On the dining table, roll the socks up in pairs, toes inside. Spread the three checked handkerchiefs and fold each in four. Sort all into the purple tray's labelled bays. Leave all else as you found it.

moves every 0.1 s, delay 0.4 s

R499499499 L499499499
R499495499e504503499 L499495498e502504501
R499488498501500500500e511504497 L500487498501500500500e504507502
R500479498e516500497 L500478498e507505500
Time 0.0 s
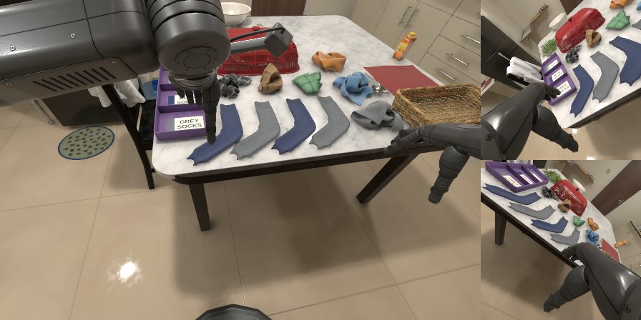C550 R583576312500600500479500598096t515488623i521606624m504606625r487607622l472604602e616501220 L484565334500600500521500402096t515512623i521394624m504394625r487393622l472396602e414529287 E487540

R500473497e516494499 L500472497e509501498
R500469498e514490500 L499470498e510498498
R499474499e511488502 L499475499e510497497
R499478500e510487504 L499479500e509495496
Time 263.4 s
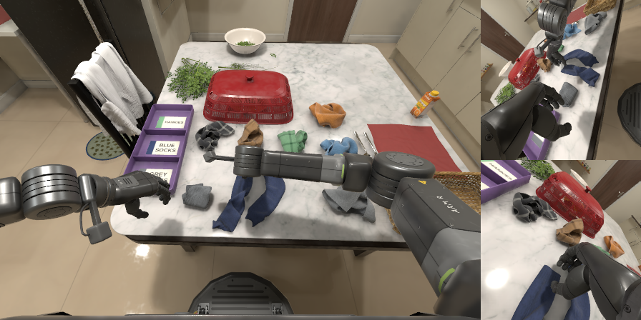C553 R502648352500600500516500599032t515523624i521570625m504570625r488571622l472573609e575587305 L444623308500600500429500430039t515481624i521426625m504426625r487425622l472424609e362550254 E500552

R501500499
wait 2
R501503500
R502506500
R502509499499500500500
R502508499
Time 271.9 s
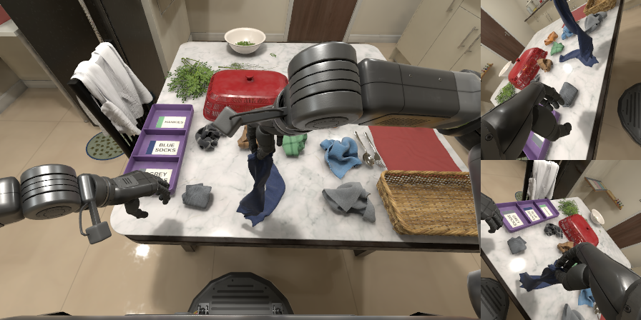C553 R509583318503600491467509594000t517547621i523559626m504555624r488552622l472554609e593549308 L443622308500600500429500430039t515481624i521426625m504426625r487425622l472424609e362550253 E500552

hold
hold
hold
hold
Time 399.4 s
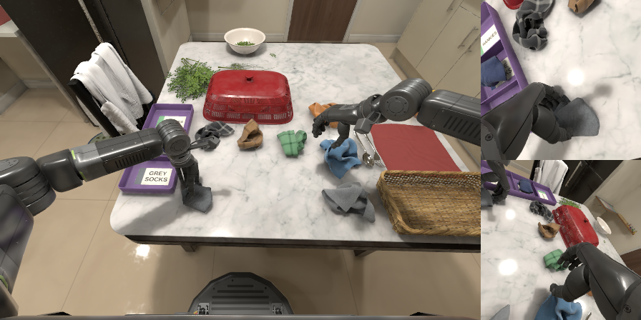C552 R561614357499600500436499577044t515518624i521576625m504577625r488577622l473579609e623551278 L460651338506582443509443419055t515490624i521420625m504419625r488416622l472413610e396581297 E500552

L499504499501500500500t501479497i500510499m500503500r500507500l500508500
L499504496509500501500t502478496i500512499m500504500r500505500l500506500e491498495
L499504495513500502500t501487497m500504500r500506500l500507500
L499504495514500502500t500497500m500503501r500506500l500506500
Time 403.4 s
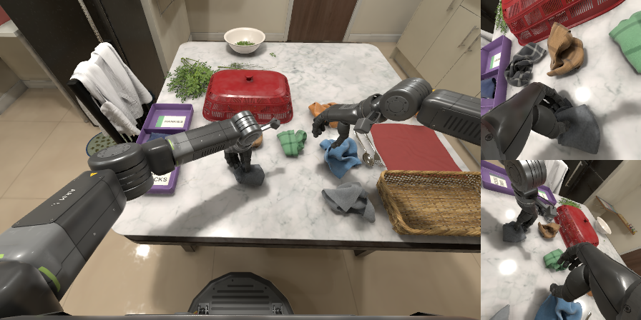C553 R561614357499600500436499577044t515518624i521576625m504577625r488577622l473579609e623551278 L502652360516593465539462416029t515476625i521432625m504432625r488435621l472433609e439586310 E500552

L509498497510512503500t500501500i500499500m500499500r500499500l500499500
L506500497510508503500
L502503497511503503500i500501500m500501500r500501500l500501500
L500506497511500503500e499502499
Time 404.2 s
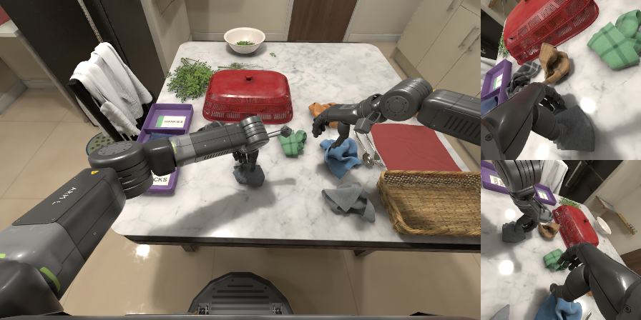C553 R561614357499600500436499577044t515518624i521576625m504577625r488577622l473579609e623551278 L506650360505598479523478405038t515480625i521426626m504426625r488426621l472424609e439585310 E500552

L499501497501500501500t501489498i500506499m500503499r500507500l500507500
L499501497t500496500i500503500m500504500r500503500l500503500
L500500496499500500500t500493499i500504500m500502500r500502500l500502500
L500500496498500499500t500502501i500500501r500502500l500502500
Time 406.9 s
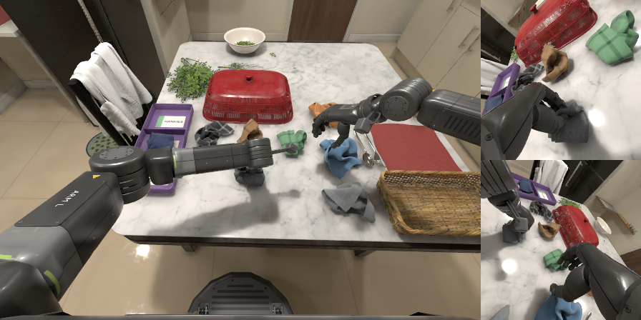C553 R561614357499600500436499577044t515518624i521576625m504577625r488577622l473579609e623551278 L507652355501600495523494403004t515462623i521444625m504441625r487447622l473446609e437587309 E500552

L498486484514509502500i494517493m500510496r500502500
L497489481514510502500t502471486
L497491480514510501500
L497494481513510500500t503471486i496519492l500501500
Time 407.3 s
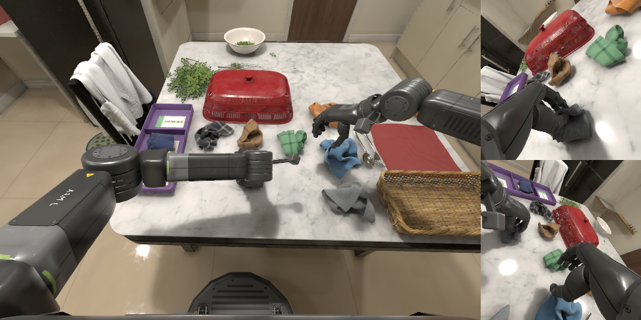C553 R561614357499600500436499577044t515518624i521576625m504577625r488577622l473579609e623551278 L507646352499599511515511402003t517461623i527446625m505441625r487447622l473446609e434585310 E500552

L497496481512510500500e491501498
L497498481512509500500r500501500e492501498
L497498484511508500500i491516493
L498499490506505500500t503471486i491515493m501511495
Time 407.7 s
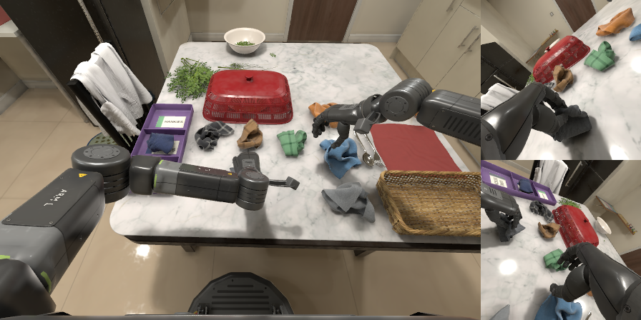C553 R561614357499600500436499577044t515518624i521576625m504577625r488577622l473579609e623551278 L506643346500596528502528404003t516461623i523444626m504441625r487448622l473447609e430586309 E500552

Li493517492r500501499
Li496519491
Li494518492
hold
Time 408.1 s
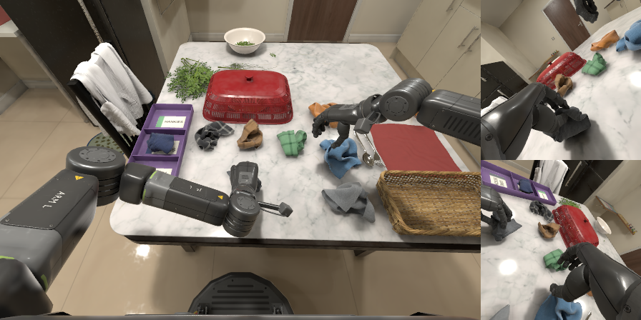C553 R561614357499600500436499577044t515518624i521576625m504577625r488577622l473579609e623551278 L505642340504590543490544411002t514460623i524444626m504440626r487449622l473448609e426586308 E500552

Li491516493m500511495
hold
Li493517492
Lt505472486i499521491
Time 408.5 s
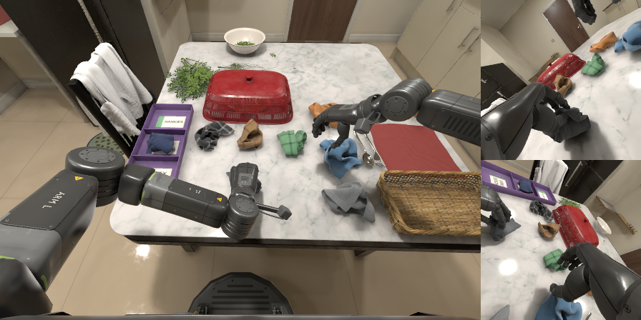C553 R561614357499600500436499577044t515518624i521576625m504577625r488577622l473579609e623551278 L505642339504590543490543410001t517460623i529447625m505440626r487449621l473448609e425586308 E500552

hold
Li496520491
hold
hold
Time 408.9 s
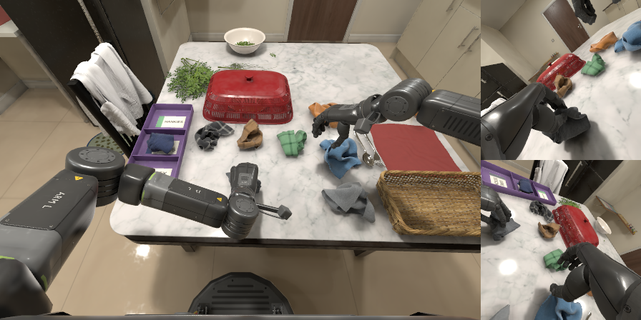C553 R561614357499600500436499577044t515518624i521576625m504577625r488577622l473579609e623551278 L505642339504590543490543410002t515460623i524444626m504440626r487449621l473448609e426586308 E500552

Lt504471486i493518492r501501500l500501500
Li492516493
hold
Lm500512495
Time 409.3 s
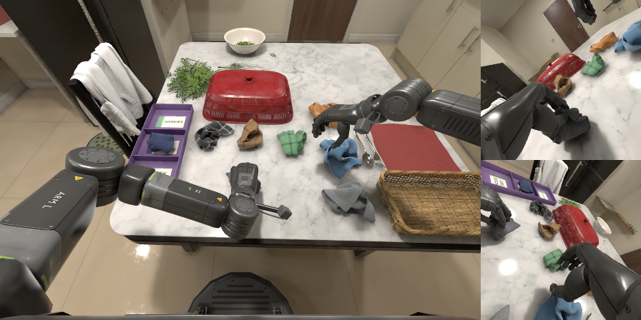C553 R561614357499600500436499577044t515518624i521576625m504577625r488577622l473579609e623551278 L505642339504590543490543410001t515460623i527446626m504440626r487449622l473448609e426586308 E500552

Li493518492r500502500
hold
Li495520491
hold
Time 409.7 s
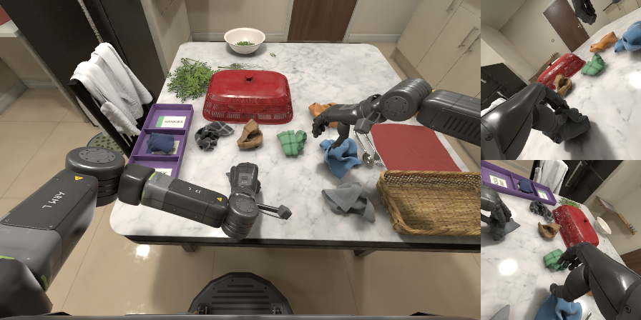C553 R561614357499600500436499577044t515518624i521576625m504577625r488577622l473579609e623551278 L505642339504590543490543410001t515459623i526445626m504440626r488449622l473449609e426586308 E500552

hold
hold
L497501491502502499500
L496502484504504498500
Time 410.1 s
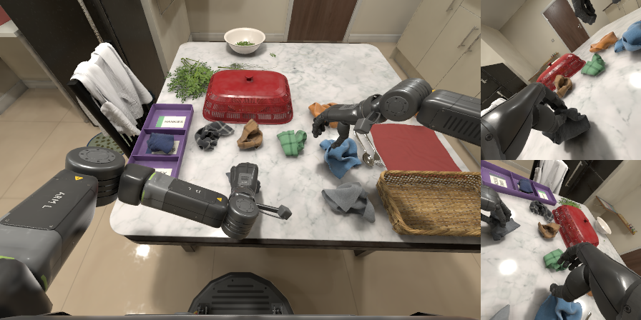C553 R561614357499600500436499577044t515518624i521576625m504577625r488577622l473579609e623551278 L505642339504590543490543410002t513459623i522445626m503440626r487450622l473449609e426586308 E500552

L495503483505505498500
L496503488505505499500
L498502493502503500500t504478491i496515494m501510496r500499499l500498500
L499501497499501500500t502493498i497505497m501505498r500494500l500495500
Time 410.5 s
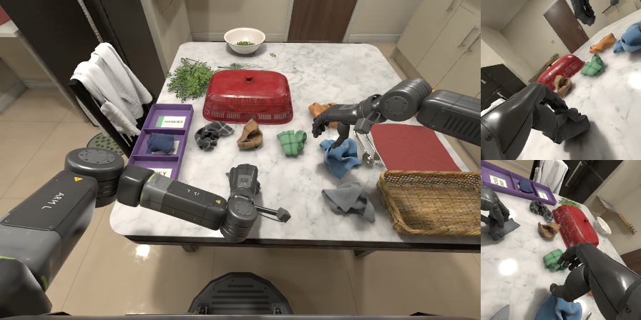C553 R561614357499600500436499577044t515518624i521576625m504577625r488577622l473579609e623551278 L505642336506589545488546412002t513459623i524445626m503440626r487450622l473449609e424588307 E500552

L499500499497500500500t502505501i498497499m501500499r500490500l499489500e501496502
L499500500497500500500i499498499m501502499r500493500l500495500
L499500500497500501500t502508501i499495499m501498499r500493500l500494500
L499501499497500501500t501505500i500497499m501499499r500498500
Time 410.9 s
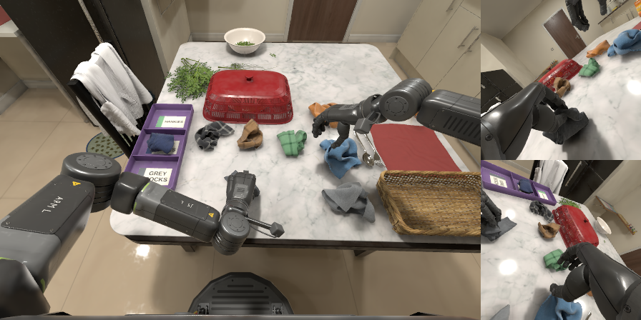C553 R561614357499600500436499577044t515518624i521576625m504577625r488577622l473579609e623551278 L504644334509587548485549414003t513460623i522444626m503440626r487448622l473447609e422589306 E500552

L499500499497500500500t501507500i500494500m500495500r500495500l500494500
L500500499497500500500t500502500i500497500m500497500r500497500l500496500
L499500500t499504500i500495500m500495500r500494500l500494500
L499500500t499502500i500498500m500497500r500497500
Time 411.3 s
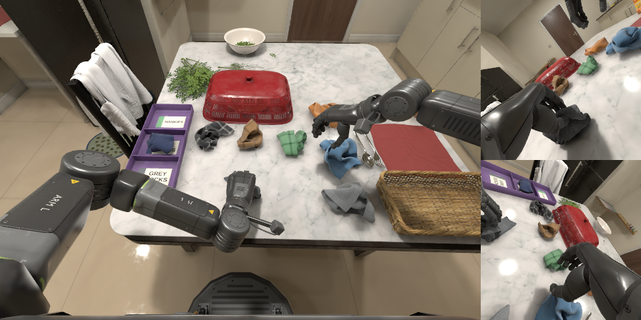C553 R561614357499600500436499577044t515518624i521576625m504577625r488577622l473579609e623551278 L504644334508589544484545412014t515468625i521439625m504439625r487439622l472438609e422587306 E500552

L499501499t499505500i500495500m500495500r500495500l500494500
Lt500502500i500498500m500497500r500498500l500497500
Lt500506500i500494500m500494500r500494500l500495500
L499500499t500502500i500498500m500498500r500497500l500498500
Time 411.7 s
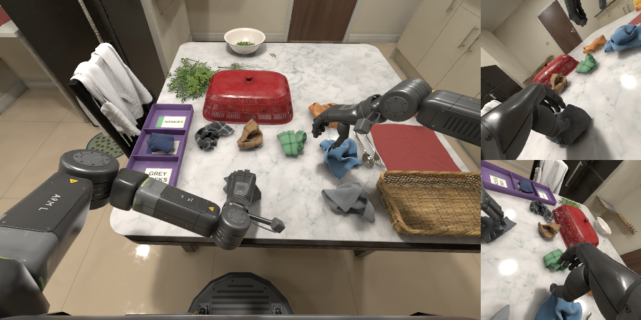C553 R561614357499600500436499577044t515518624i521576625m504577625r488577622l473579609e623551278 L504645334508591542484542411022t515472624i521434625m504435625r487434622l472432609e422587307 E500552

L499501499499500500500t500506500i500494500m500494500r500494500l500494500
Lt500503500i500498500m500498500r500498500l500498500
L499500499t500507500i500493500m500493500r500494500l500494500
L499501498t500502500i500498500m500498500r500498500l500498500
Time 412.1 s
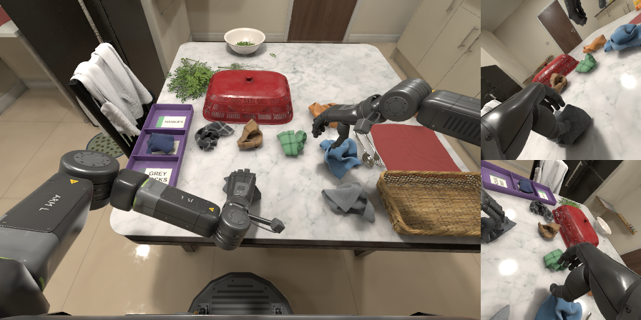C553 R561614357499600500436499577044t515518624i521576625m504577625r488577622l473579609e623551278 L504645333508591542484542411032t515477624i521429625m504429625r487429622l472427609e422587306 E500552

Lt500507500i500494500m500494500r500493500l500493500
Li500495500
L499500499m500496500
hold
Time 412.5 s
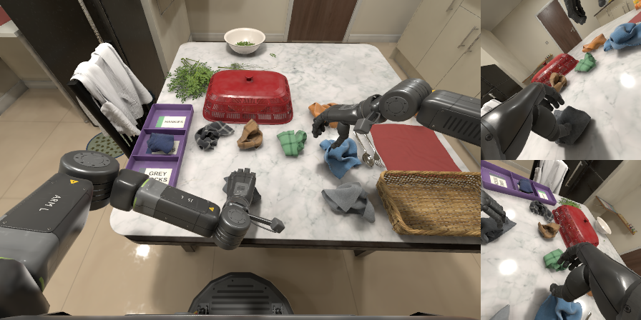C553 R561614357499600500436499577044t515518624i521576625m504577625r488577622l473579609e623551278 L504646333508591541484542410043t515482624i521424625m504424625r487424622l472422610e422588306 E500552

hold
hold
R491499500i500499500m500499500 L498493498497500501500m500499500l500499500
R482500502t500501500r500499500l500499500 L497488496495500501500t500501500i500499500r500499500
